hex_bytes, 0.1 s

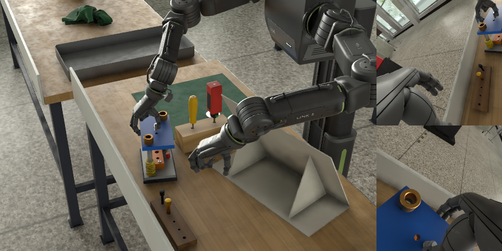R -132 944 1373, 21 98 2, -96 22 -16, 51, tips 13 9 104, 20 73 105, 5 73 105, -9 36 47, -18 35 43. L 50 798 986, 1 100 0, 96 0 -28, 56, tips 12 -5 105, 20 -74 106, 5 -74 106, -8 -34 56, -18 -33 50. Base. Camera 1093, 0 56 83, 100 1 0

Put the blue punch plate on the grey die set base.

80280580C8008008008D98008008008008008008008008008008008008008008008008008008008008004C5800800800800800800800800800800800800800800800800800800
